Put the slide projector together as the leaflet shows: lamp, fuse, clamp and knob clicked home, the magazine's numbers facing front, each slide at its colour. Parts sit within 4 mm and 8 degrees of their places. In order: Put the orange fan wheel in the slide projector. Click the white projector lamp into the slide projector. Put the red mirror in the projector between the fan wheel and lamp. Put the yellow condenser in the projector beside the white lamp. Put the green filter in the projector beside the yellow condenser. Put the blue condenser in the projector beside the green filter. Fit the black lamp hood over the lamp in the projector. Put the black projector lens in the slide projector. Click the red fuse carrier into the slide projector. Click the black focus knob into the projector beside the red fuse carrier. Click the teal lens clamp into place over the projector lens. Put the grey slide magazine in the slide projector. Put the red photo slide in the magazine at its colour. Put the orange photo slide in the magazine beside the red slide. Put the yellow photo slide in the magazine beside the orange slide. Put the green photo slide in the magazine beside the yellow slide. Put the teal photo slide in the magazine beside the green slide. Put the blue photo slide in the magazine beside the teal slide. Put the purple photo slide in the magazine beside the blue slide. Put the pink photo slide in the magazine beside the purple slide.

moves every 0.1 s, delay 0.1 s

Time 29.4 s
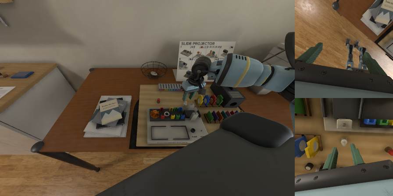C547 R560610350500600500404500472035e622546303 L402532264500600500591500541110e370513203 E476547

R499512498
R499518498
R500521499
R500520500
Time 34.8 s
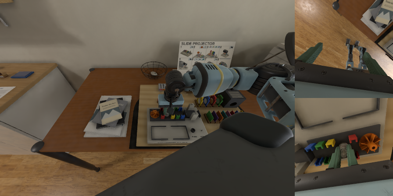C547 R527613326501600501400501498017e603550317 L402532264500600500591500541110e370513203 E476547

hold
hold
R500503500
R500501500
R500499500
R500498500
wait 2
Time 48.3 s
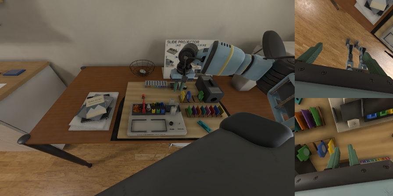C547 R548600358500600500400500498022e608545314 L402532265500600500591500541110e370514203 E476547

R526521511e509502493
R511523505
R504522502
R501516499
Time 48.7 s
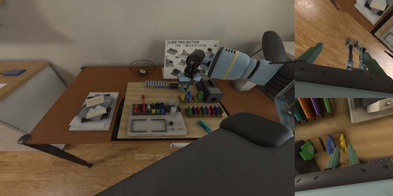C547 R558609363500600500400500498022e614547310 L402533265500600500591500541110e370514203 E476547

R500506499
hold
R499500500
hold
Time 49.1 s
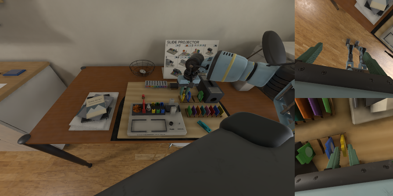C547 R558612363500600500400500498022e614548310 L402533265500600500591500541110e370514203 E476547

R500500500500500500494
R500500500
R500500500500500500494
hold
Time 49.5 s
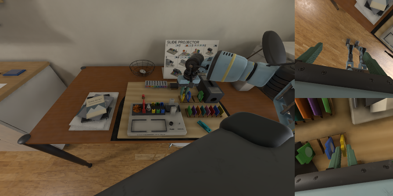C547 R558612363500600500400500498011e614548310 L402533265500600500591500541110e370514203 E476547

R500500500500500500497
hold
R500500500500500500497
hold
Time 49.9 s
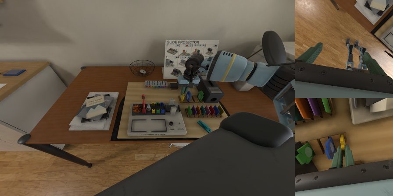C547 R558612363500600500400500498007e614548310 L402533265500600500591500541110e370514203 E476547

R500495500
R500486500
R496473499
R490460495
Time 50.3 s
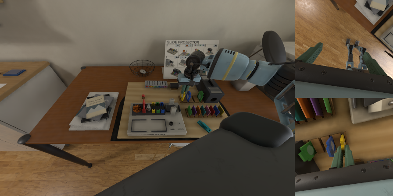C547 R558608363500600500400500498007e614547310 L402533265500600500591500541110e370514203 E476547

R479454490499500500500
R466457483497501500500
R456464478496500499500e475486517
R451472475496500500500e471487518
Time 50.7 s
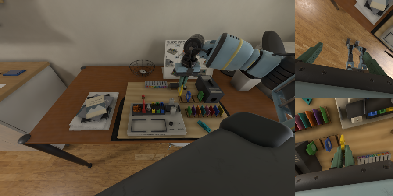C547 R546589357500600497400500499007e610543313 L402533265500600500591500541110e370514203 E476547

R449486474496500500500e470494517
R447501472495500500500e464499518
R447512472496499500500e464503516
R448515473e463504514
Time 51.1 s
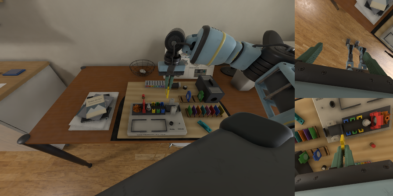C547 R524584345501600491400501498007e596539320 L402532264500600500591500541110e370513203 E476547

R458518479499500501500
R475518488499500501500
R490515495
R498507499
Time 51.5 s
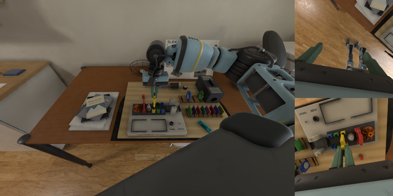C547 R509592337501599489400501497007e584542325 L402532265500600500591500541110e370513203 E476547

hold
hold
hold
R501502499
R501505498
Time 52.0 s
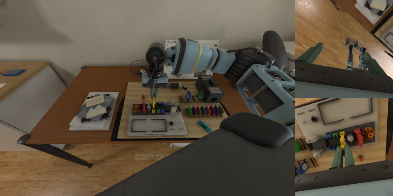C547 R509593337500599489400500497007e583543325 L402532265500600500591500541110e370513203 E476547

R501506499
R500505500
R500503502
R500502503
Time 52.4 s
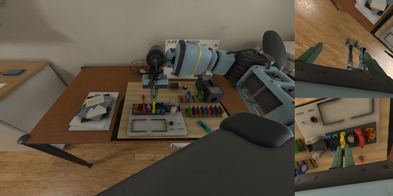C547 R509595337500599489400500498007e584544325 L402532265500600500591500541110e370513203 E476547

R500502502
R500504501501500500500
R500508498505500501500
R500512496508500501500
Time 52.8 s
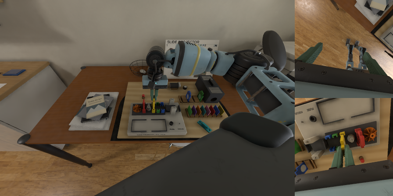C547 R509596337500599489400500497007e583544325 L402532265500600500591500541110e370513203 E476547

R500513496507500500500
R500511497504500500500
R500506498
R500502499
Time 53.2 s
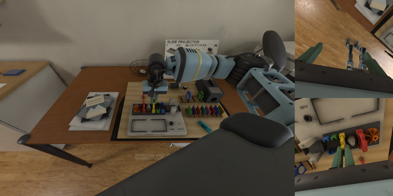C547 R509601336500600499400500498007e585546325 L402532265500600500591500541110e370513203 E476547

hold
hold
R500500500500500500511
hold
hold
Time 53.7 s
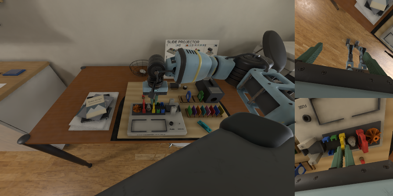C547 R509602336500600499400500498014e585546324 L402532265500600500591500541110e370513203 E476547

hold
R500494500
R501483500
R513478505
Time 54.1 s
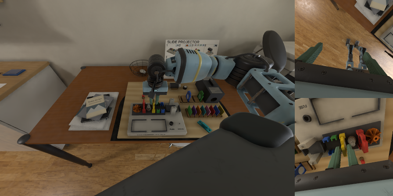C547 R509601336500600499400500498018e585546324 L402532265500600500591500541110e370513203 E476547

R534480512
R551488518e541492484
R559496521e546495479
R561503521500500499500
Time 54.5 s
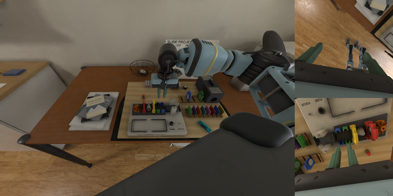C547 R522593340499600499400499498018e597542320 L402532265500600500591500541110e370513203 E476547

R562505521
R561504521
R561505521501501499500
R561505521
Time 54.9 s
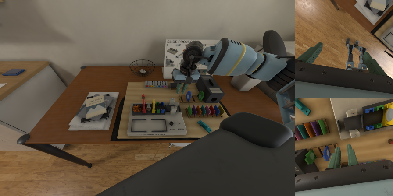C547 R549594349499600499400499498018e615543309 L402532264500600500591500541110e370513203 E476547

R561504521
R559505521
R556508519
R543512514
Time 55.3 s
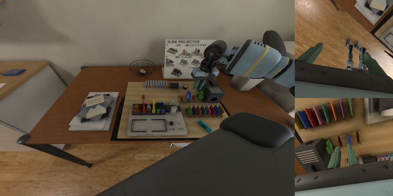C547 R576597359500600500400500498018e625544299 L402532264500600500591500541110e370513203 E476547

R524518508500500499500
R509516503e501499499
R501508501
hold
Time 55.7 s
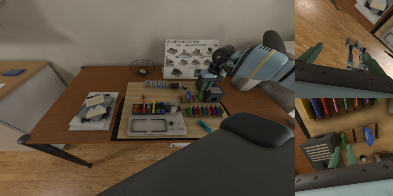C547 R588603363500600500400500498018e627544297 L402532264500600500591500541110e370513203 E476547

hold
hold
R499507500500499501500
R499515500
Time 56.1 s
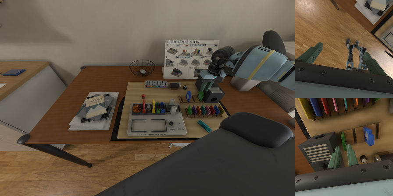C547 R588604363500600500400500498018e627544297 L402532265500600500591500541110e370513203 E476547

R500518500500499500500
R500516500
R500510500
hold
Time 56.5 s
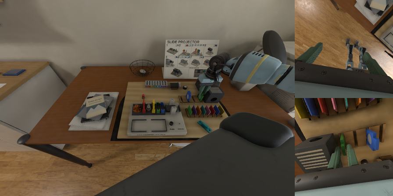C547 R588611363500600500400500497018e627545297 L402532265500600500591500541110e370513203 E476547

hold
R500500500500500500494
hold
R500500500500500500496
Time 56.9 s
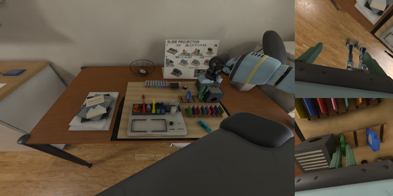C547 R588611363500600500400500497012e627546297 L402532265500600500591500541110e370513203 E476547

hold
R500500500500500500497
hold
R500498500
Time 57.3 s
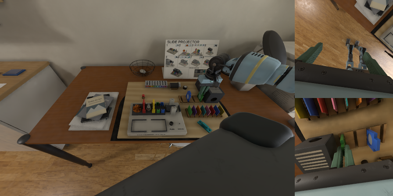C547 R588611363500600500400500497007e627546297 L402532265500600500591500541110e370513203 E476547

R500490500
R500478500
R499461500
R496450499
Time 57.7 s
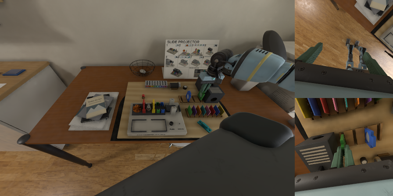C547 R588604363500600500400500497007e627545297 L402532265500600500591500541110e370513203 E476547

R478454493499501500500
R458466486498500500500
R445479481497500500500e484494518
R440489479497500500500e480493521
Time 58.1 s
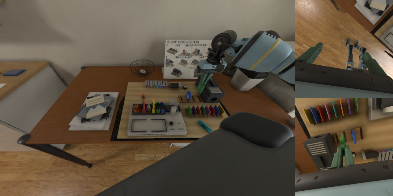C547 R576586359499600498400499497007e625542299 L402532265500600500591500541110e370513203 E476547

R438493478497500500500
R439494478497500500500
R439494478497500500500
R438496478496500500500
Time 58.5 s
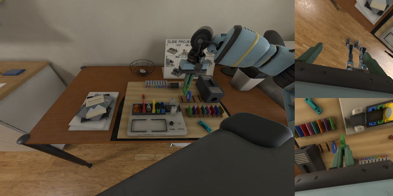C547 R549582349500600494400500497007e614539309 L402532264500600500591500541110e370513203 E476547

R437497478497500501500e459494524
R440500479498500501500
R451509482
R465521487
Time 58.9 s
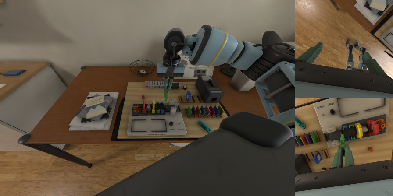C547 R522583340501600490400500497007e597538320 L402533265500600500591500541110e370514203 E476547

R483525494
R495524498
R500514500
R501504500
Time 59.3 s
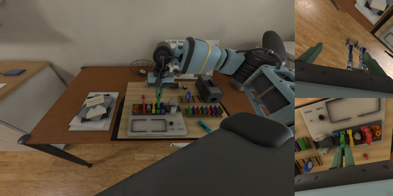C547 R515593337501599490400500497007e589542323 L402533265500600500591500541110e370514203 E476547

hold
R500500500
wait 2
R500502500499500500500
R500505500
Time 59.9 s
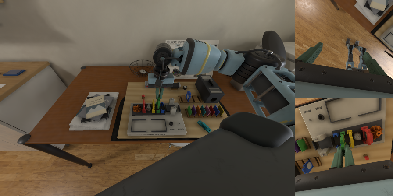C547 R515593337500600490400500497007e590543323 L402532265500600500591500541110e370514203 E476547

R500506500
R500505501
R500504502
R500503503
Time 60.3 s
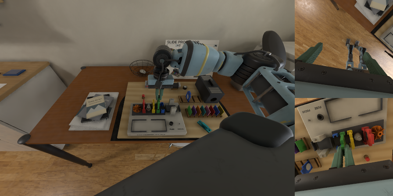C547 R515595337500599489400500497007e589544323 L402533265500600500591500541110e370514203 E476547

R500503502
R500504501501500500500
R500508499505500500500
R500512496508500501500
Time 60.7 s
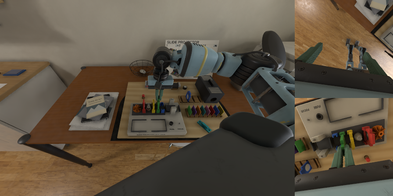C547 R515597338500599489400500497007e589545324 L402533265500600500591500541110e370514203 E476547

R500515496507500501500
R500515497505500500500
R500511499
hold
